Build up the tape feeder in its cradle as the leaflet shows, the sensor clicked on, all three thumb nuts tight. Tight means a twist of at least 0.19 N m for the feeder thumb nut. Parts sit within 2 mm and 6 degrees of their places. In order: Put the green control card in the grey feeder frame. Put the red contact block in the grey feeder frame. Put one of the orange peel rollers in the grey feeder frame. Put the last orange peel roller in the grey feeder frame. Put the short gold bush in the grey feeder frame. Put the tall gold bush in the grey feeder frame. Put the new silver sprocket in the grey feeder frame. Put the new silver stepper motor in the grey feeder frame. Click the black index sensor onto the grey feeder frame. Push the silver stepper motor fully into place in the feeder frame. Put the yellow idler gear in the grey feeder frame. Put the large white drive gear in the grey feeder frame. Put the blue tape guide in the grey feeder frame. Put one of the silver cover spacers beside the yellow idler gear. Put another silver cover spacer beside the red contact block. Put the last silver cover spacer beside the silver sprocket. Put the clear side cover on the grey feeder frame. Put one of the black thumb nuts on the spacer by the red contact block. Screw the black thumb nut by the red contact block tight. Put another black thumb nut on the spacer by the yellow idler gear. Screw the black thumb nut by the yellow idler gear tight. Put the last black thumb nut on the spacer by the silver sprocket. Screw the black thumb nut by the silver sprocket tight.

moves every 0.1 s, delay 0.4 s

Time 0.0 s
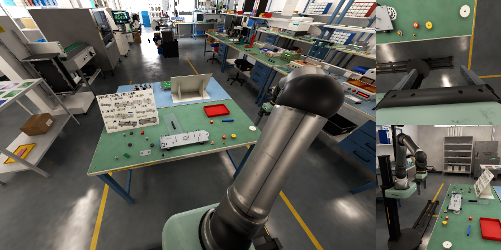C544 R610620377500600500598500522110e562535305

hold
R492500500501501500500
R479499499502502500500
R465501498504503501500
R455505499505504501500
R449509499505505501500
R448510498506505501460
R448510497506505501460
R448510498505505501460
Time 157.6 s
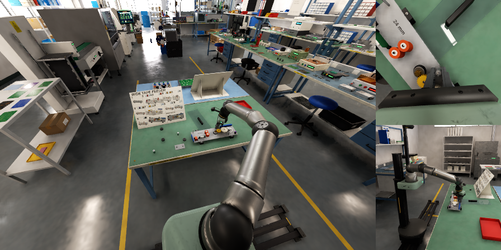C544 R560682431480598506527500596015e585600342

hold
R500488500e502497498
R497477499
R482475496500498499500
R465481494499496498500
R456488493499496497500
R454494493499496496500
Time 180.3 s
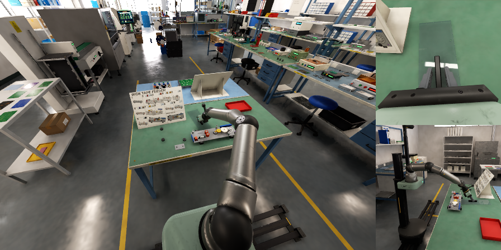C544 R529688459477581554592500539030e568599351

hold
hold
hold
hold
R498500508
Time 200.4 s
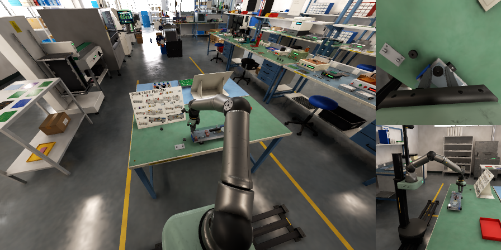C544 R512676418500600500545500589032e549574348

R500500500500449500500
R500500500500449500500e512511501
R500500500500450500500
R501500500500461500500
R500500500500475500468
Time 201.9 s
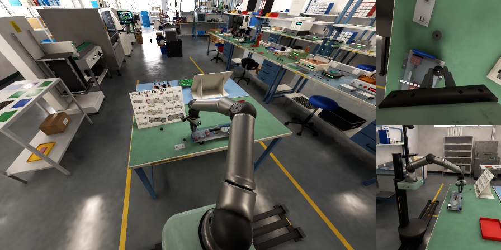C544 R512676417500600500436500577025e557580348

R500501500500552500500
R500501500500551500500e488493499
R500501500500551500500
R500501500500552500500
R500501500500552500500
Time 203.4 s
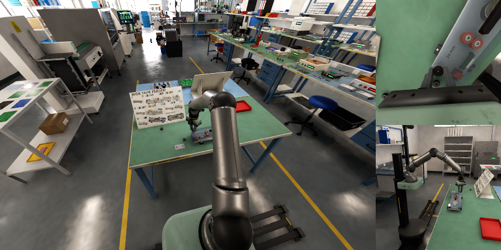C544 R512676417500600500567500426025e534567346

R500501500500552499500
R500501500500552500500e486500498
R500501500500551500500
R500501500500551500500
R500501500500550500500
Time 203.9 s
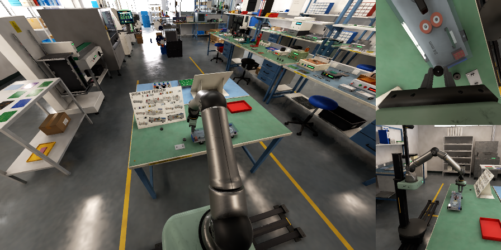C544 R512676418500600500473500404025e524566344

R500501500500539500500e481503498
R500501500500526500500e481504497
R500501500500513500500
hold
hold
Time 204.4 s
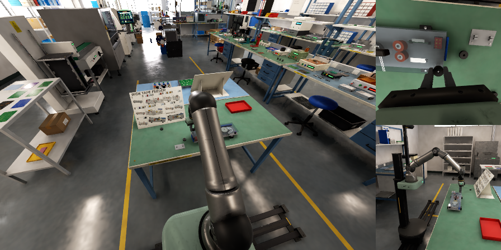C544 R512676418500600500408500461025e515566343

R500501500500492499515
R500501500500482500508
R500500500500467500500
R500499500500455500500
R500500500500450500500
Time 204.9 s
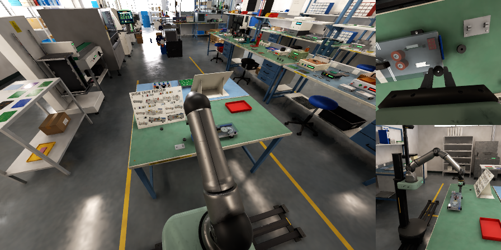C544 R512676418500600500401500483027e510567342

R501500500500449500500
R500500500500448500500
R500500500500448500500
R500500500500449500500
R500499500500449500500e519500503
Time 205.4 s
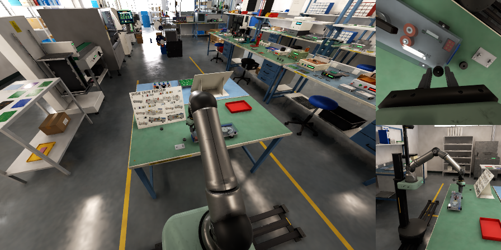C544 R512676417500600500440500420033e516566343

R500500501499448500500
R500500500499448500500
R500500500500449500500
R500500500500449500500
R500501500500449500500
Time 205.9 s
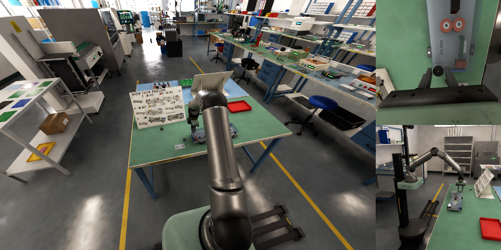C544 R512676417500600500536500407033e525566344

R500500500500449500500e519505503
R500500500500448500500
R501500500500448500500
R500500500500449500500
R500500500500449500500
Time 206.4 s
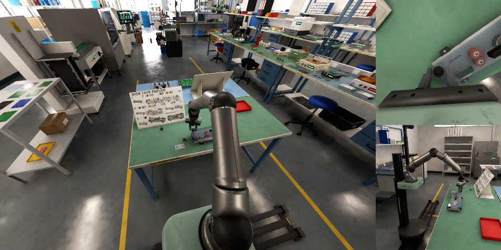C544 R512677417500600500598500480033e534567346

R500500500500448500500
R499500500500448500500
R500500500500449499500e516510503
R500500500500449499500
R500501500500449500500
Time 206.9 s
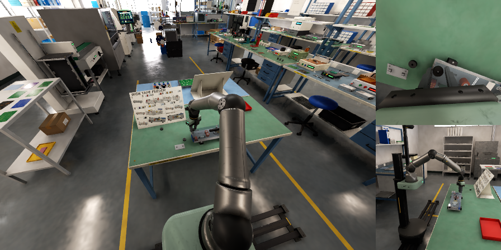C544 R512676418500600500576500565033e543570347

R500500500500449500500
R501500500500448500500
R500500500500448500500
R500500500500449500500e512512502
R500501500500451500500
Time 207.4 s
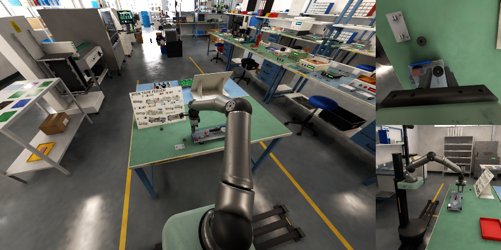C544 R512677418500600500477500597033e551575348

R500500500500461500500
R499500500500475500468
R500500500500495500500
R500500500500513500500
R500500500500531500500
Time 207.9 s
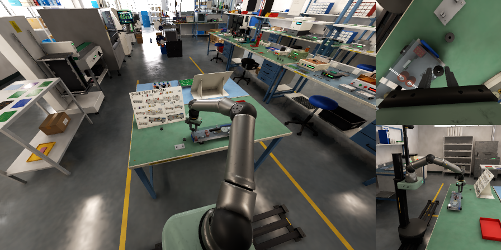C544 R512676417500600500407500536033e558581349

R500500500500546500500e493493499
R500500500500551500500
R500500500500552500500
R500500500500552500500
R500500500500551500500
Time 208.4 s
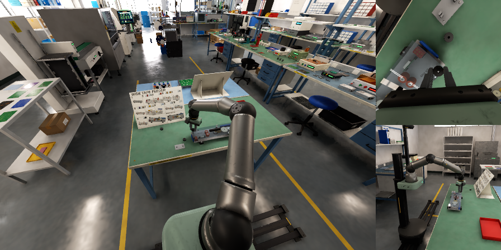C544 R512676418500600500416500554025e557580348

R500500500500551500500
R500500500500552500500e489493499
R500500500500552500500
R500500500500552500500
R500500500500551500500
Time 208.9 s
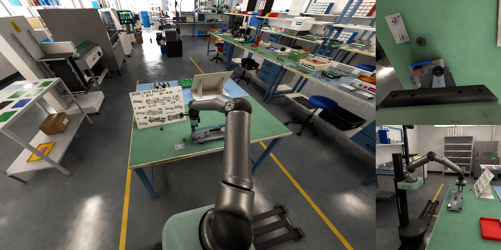C544 R512676417500600500500500600025e551575348

R500500500500551500500
R500500501500551500500
R500500501500552500500
R500500501500552500500e486496498
R500500501500552500500
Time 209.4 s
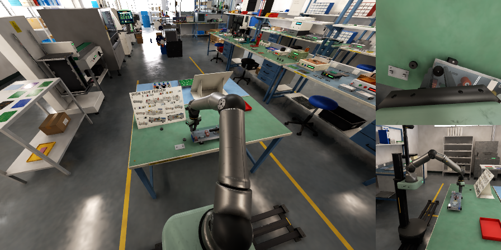C544 R512676417500600500584500554025e543571347

R500500501500551499500
R500500500500551499500
R500500500500551500500
R500500500501552500500e486497498
R501500500500552500500
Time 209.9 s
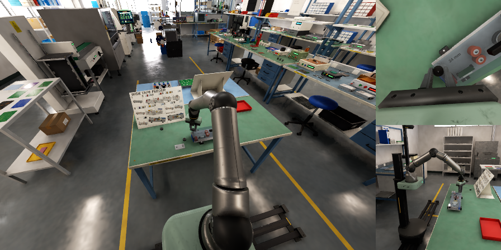C544 R512676417500600500590500457025e534567346

R501500500500551500500
R501500500500551499500
R501501500500552499500
R501501500500552500500
R501501500500551500500
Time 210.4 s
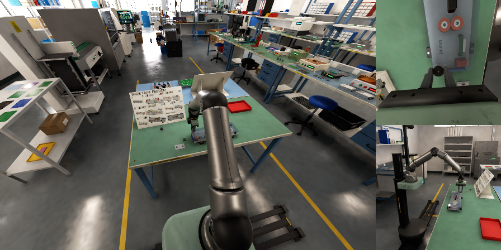C544 R512676417499600500512500401025e526566344

R500501500500551499500e485502498
R500501500500549499500
R501501500500539500500
R501501500500527500500e483504498
R500500500500514499500
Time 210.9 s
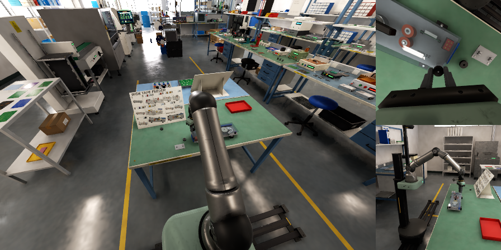C544 R512676418500600500423500436025e516566343

hold
hold
R500500500500492500515
R500500500500482500507
R500500500500467500500
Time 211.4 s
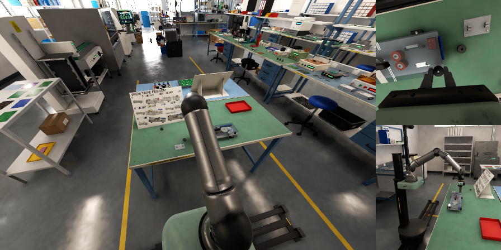C544 R512677418500600500401500485025e508568342

R500500500500454500500
R501500500500449500500
R500500500500449500500
R500500500500449500500
R500500500500448500500
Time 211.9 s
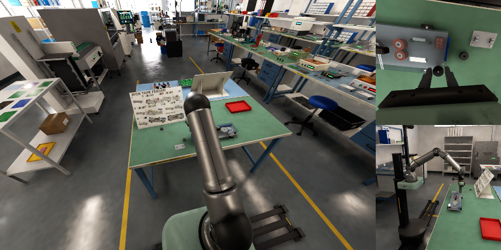C544 R512677418500600500414500449032e511568343

R500500500500448500500
R500500500500449500500
R500500500500449500500e520501503
R500500500499449500500
R500500500499449500500
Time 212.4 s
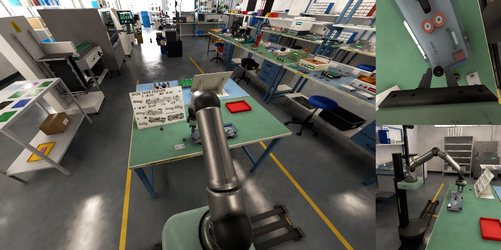C544 R512677418500600500497500400032e519566344

R499500500500448500500
R500500500500448500500
R500500500500449500500
R500500500500449500500
R501500499500449500500
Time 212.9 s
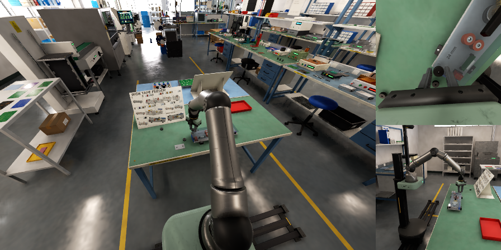C544 R512677418500600500583500444032e529567345

R500500500500449500500e519506502
R500500500500448500500
R500500500500448500500
R500500500500449500500
R500501500500449500500
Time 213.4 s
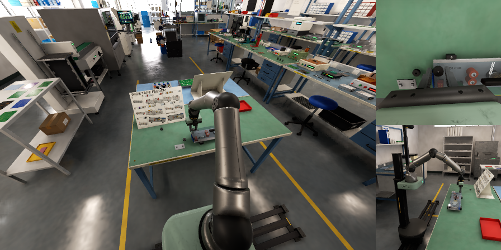C544 R512677417500600500592500539032e537568346

R500501500500448500500
R500500500500448499500
R500500500500449499500e515510502
R500500500500449500500
R501500500500449500500
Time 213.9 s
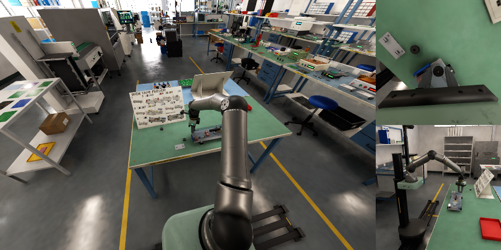C544 R512677417500600500526500597032e546572347

R500500500500449500500
R500500500500451500500
R500500500500461500500
R499500500500475500468
R499500500500494500500
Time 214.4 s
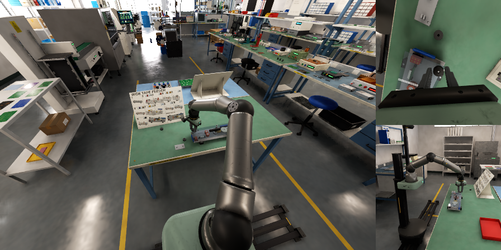C544 R512677417500600500426500567032e554577348

R501500500500513500500e500500500
R500500500500532500500
R500500500500546500500
R500500500500551500500
R500500500500551500500
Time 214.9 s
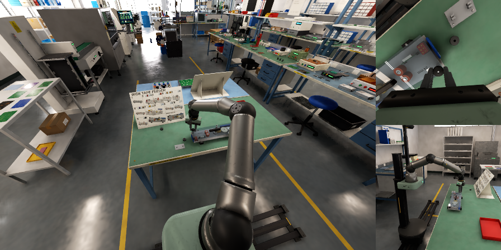C544 R512677417500600500404500528025e557580349

R500500500500551500500
R500501500500552500500e490493499
R500501500500552500500
R500501500500551500500
R500501500500551500500
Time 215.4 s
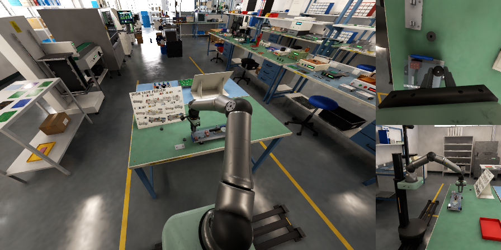C544 R512677417500600500461500592025e552576348

R500501500500552500500
R500501500500552500500
R500501500500551500500
R500501500500551500500e486496498
R500501500500552500500
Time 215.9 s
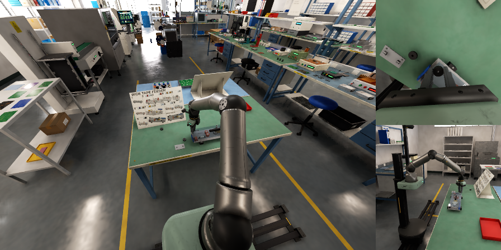C544 R512677418500600500548500588025e545572347

R500501500500552500500
R500501500500551500500
R500501500500551500500
R500501500500552500500
R500501500500552500500e486499499
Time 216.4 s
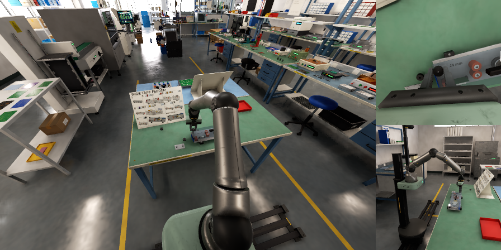C544 R512676418500600500600500506025e536568346

R500501500500551500500
R500501500500551500500
R500501500500552500500
R500501500500552500500
R500501500500551500500
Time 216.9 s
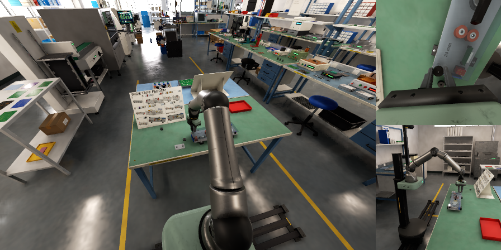C544 R512677418500600500550500413025e527566345

R500501500500551500500
R500501500500551500500
R500501500499551500500e486503498
R500501500499550500500
R500501500500539500500
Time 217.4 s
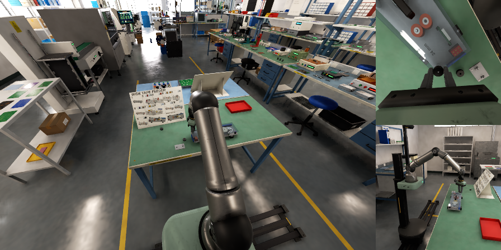C544 R512677418500600501454500411025e517566343

R500501500500526499500
R500501500500513499500
R500501500500504500500
hold
hold
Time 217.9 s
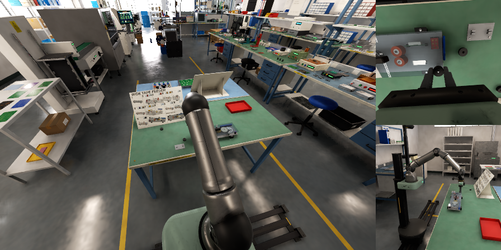C544 R512677418500600500403500477025e509568342

R500501500500492500515
R500501500500482500507
R501500500500467500500
R500499500500454500500
R500499500500449500500
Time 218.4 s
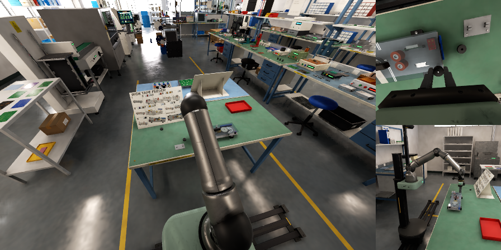C544 R512677418500600500401500483030e508568342

R500500500500449500500
R500500500500449500500
R500500500500448500500
R500500500500448500500
R500500500499449500500
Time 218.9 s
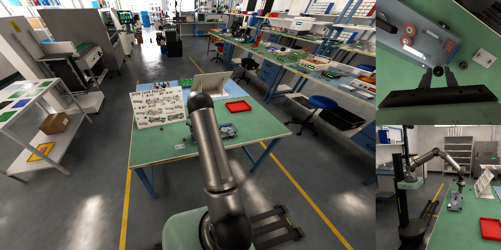C544 R512677417500600500441500419032e513567343

R500500500499449500500
R500500500500449500500
R500500500500448500500
R500500500500448500500
R500500500500449500500
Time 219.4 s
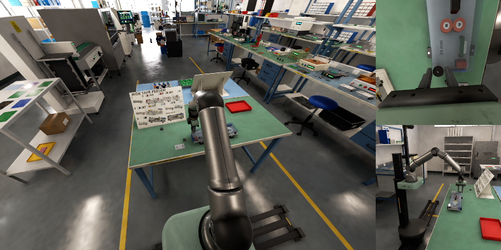C544 R512677417500600500536500407032e522566344

R500500500499449500500e520505503
R500500500499449500500
R501500501500449500500
R500500500500448500500
R500501500500448500500
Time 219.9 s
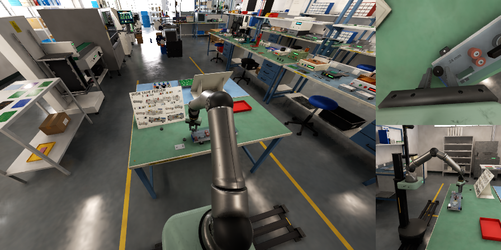C544 R512677417500600500598500480032e531567345

R500500500500449500500
R499500500500449500500
R500500500500449500500
R500500500500449500500e517509502
R500500500500448500500
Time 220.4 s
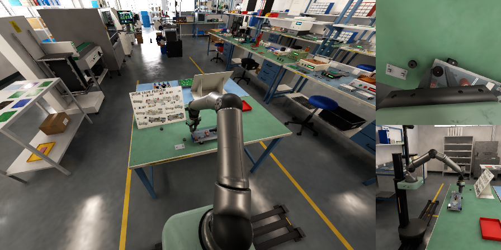C544 R512677418500600500576500565032e540570346

R500500500500448500500
R500500500500449500500
R500500500500449500500
R500501500500448500500
R500500500500450500500e513511502
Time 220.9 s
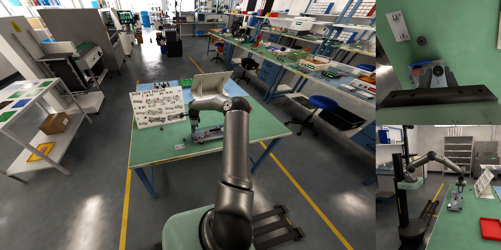C544 R512677417500600500476500597032e549574348

R500500500500461500500
R500500500500476500468
R499500500500495500500
R500500500500513500500
R500500500500532500500
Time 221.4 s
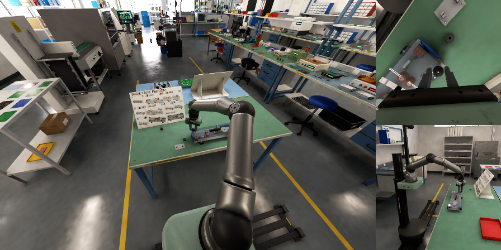C544 R512677417500600500407500536032e556579348

R500500500500547500500
R500501500500553500500e489491499
R500501500500553500500
R500501500500553500500
R500501500500554500500
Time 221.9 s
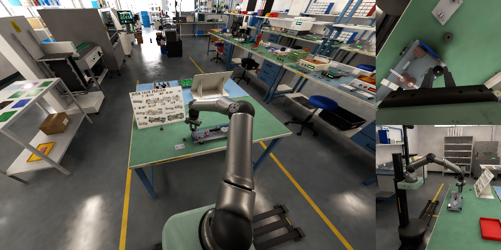C544 R512677418500600500416500555025e555579348

R500501500500554500500
R500501500500553500500e487493498
R500501500500553500500
R500501500500554500500
R500501500500554500500
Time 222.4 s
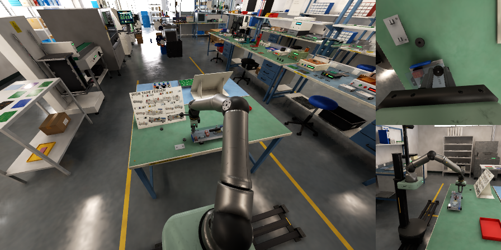C544 R512677418500600500505500600025e548573348

R500501501500553500500
R500501501500553500500
R500501501500554500500e485497499
R500501501500553500500
R500501501500553500500
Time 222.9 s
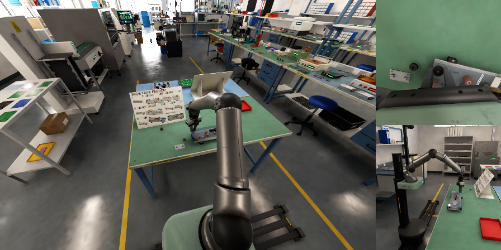C544 R512677417500600500589500546025e539569346

R500501501500553500500
R500501501500553500500
R501501501500554500500
R501501500500554500500
R501501500500553500500e486501499
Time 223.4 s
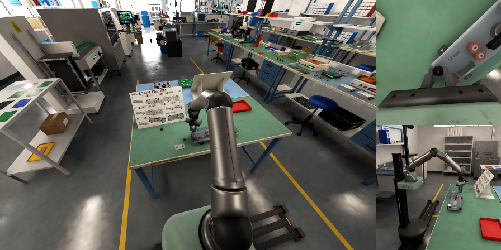C544 R512677417500600500590500456025e530567345

R501501500500551500500
R501501500500540499500
R500501500500528499500
R500501500500515500500
hold
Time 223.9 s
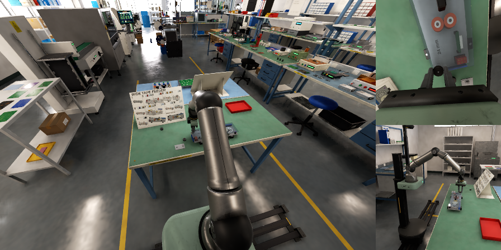C544 R512677418500600500508500400025e521566344

hold
R500501500500508500500
R500501500500518500500
R500501500500532500500
R500501500500542500500
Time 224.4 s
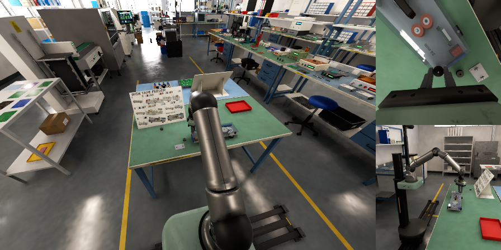C544 R512677418500600500464500407025e516567343

R500500501500537500500
R500500500500526499500
R500500500500514499500
R500500500500505500500
hold
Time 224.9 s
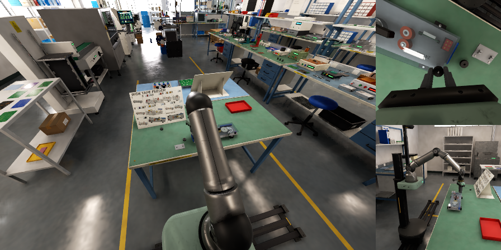C544 R512677417500600500427500432025e512567343

hold
R500500500500510500500
R500500500500519500500
R500500501501522500500
R500500501501521500500
